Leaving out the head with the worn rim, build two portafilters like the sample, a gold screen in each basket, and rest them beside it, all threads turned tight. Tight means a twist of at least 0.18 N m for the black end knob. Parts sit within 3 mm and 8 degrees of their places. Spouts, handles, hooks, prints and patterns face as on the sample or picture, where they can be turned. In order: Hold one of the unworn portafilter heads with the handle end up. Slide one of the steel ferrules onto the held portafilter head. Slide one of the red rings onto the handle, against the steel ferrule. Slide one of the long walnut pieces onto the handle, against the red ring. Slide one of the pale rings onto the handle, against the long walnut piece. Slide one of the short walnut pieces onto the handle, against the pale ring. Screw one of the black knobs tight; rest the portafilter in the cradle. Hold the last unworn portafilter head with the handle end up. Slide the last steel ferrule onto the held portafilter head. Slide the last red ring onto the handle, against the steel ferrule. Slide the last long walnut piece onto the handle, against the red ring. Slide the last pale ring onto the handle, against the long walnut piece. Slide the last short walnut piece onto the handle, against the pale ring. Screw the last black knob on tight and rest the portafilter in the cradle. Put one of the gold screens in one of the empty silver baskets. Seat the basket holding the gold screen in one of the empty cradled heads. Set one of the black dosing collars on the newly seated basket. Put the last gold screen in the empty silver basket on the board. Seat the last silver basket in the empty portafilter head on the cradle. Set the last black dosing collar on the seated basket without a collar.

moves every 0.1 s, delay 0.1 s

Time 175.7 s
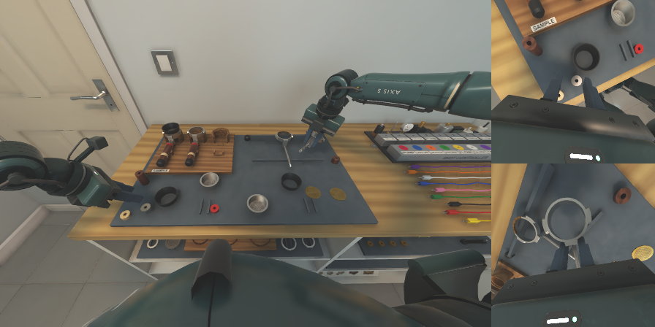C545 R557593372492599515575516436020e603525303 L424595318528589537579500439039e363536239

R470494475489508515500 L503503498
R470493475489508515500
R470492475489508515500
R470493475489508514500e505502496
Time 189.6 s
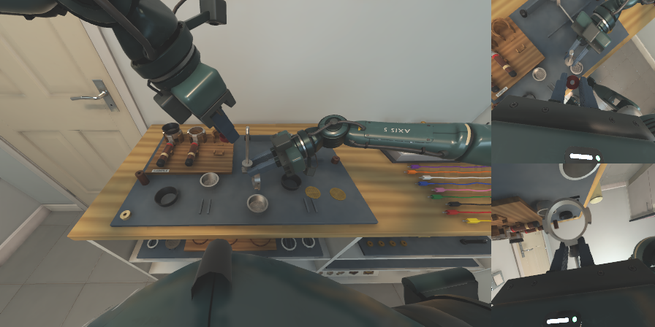C545 R500578327411544488513500401020e612539296 L492543316536588530563501422023e399495278

L511497502
hold
L500500500
hold
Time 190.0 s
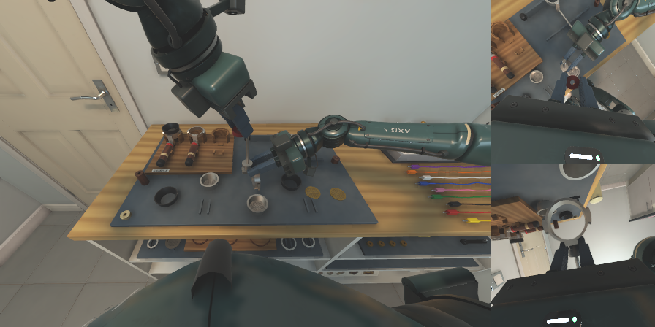C545 R500578327411544488513500401020e612539296 L496541316536588531565501424023e405492279

L501501501
L503500508500500499500
L505500517
L506499522
L507500522500500499500
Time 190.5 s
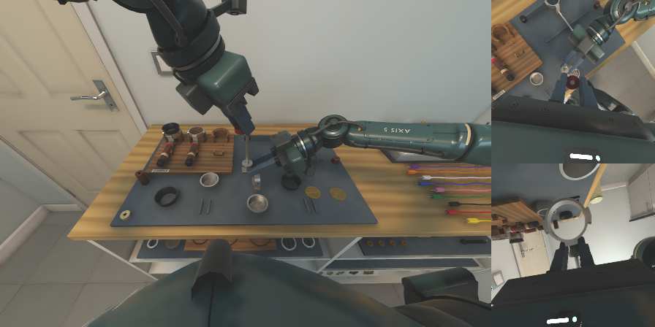C545 R500578327411544488513500401020e613539296 L498541320536588531565500424023e406493281

L505502516
L503505510
L502507505
L501509502
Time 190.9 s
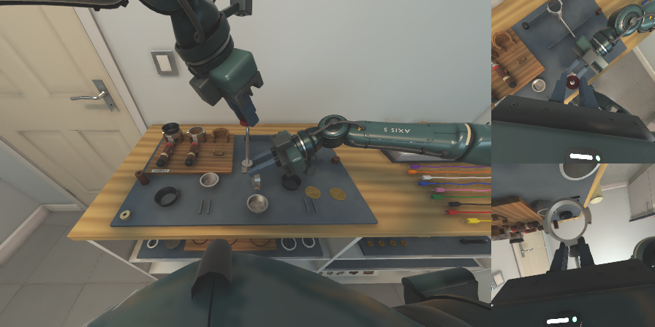C545 R500578327411544488513500401020e612539296 L500542327537588531565499424023e409495285

L500510500
L500509499
L500506500
L500502500
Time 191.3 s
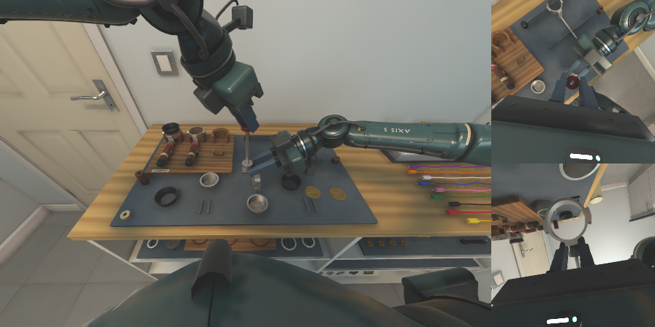C545 R500578327411544488513500401020e612539296 L500546327537587531565500424023e409496286

hold
hold
L500510500e500500500
L500522500
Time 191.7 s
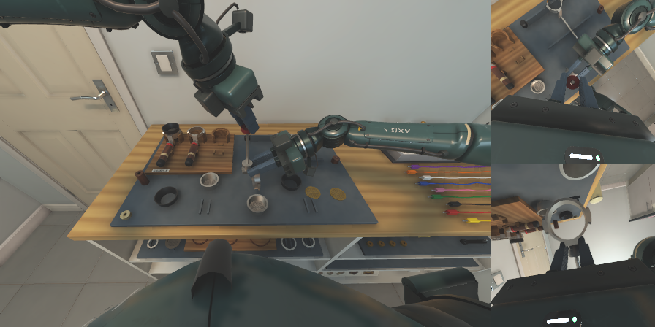C545 R500578327411544488513500401020e612539296 L500547327537588531565500424023e409496286

L500531500
L500534500
L500534501
L501531500
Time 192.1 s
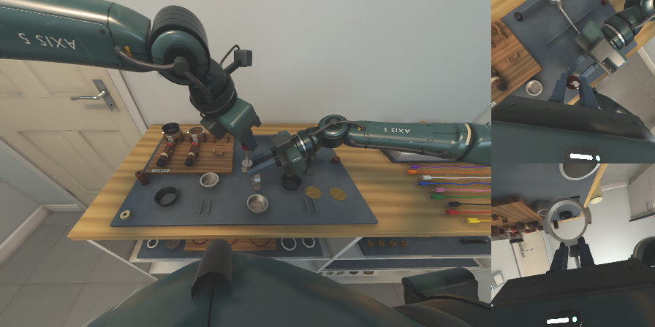C545 R500578327411544488513500401020e612539296 L500560327537588531565500424023e409499288

L501524500
L500517500500500500516
L500509500
hold
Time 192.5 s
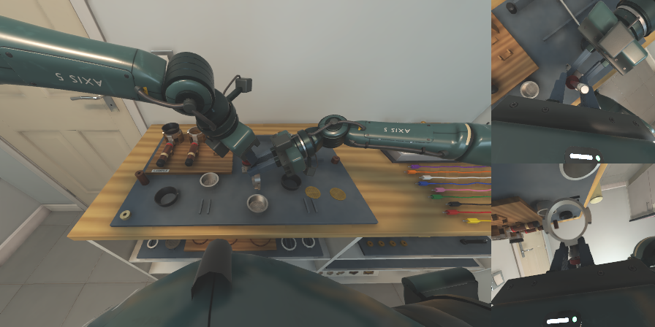C545 R500578327411544488513500401020e612539296 L500569327537588531565500424030e410503291

hold
hold
hold
L491499492
L480498485e482494486
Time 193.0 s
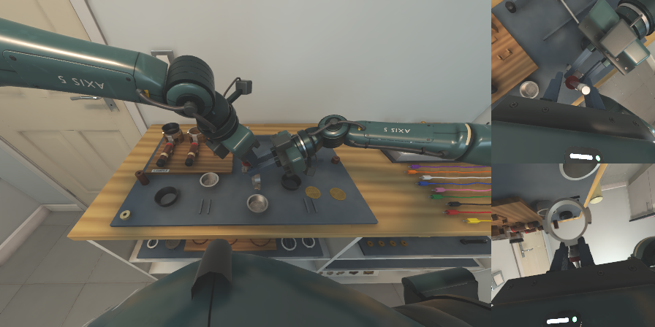C545 R500578327411544488513500401020e612539296 L500569327537588531564499424039e410503291

L467500484500499500500
L458503488500498500500
L452509498500497500500
L451512509500497500500
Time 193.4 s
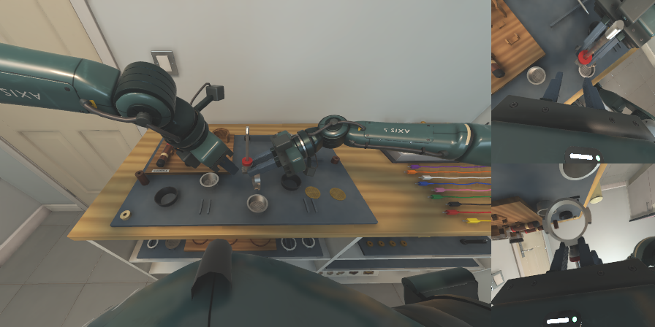C545 R500579327411543488513500401020e612539296 L485570321537587532566500425039e398503283

L451515514500497501500e468518478
L451515516500497501500e471517477
L451514516500497501500e473518477
L451514515500497500500e476520477
